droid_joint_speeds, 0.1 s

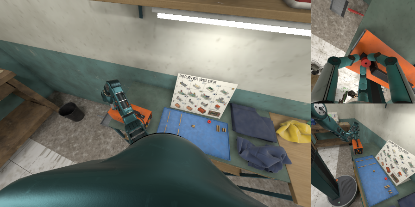R joints -42 34 83 26 -86 143, 436 381 150, 0 0 -100, -11 -99 0, 26, tips 0 -19 151, 19 11 152, -20 11 152. Torso joints 743. Base. Camera 98 13 804, 53 10 -84, 19 -98 0

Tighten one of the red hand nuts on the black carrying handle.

[-0.13, -0.07, 0.12, -0.71, 0.22, 0.99, 0.95, 0.000, 0.000, 0.000, 0.000, 0.000, 0.000, 0.000, 0.000, 0.000, 0.000, 0.000, 0.000, 0.00]
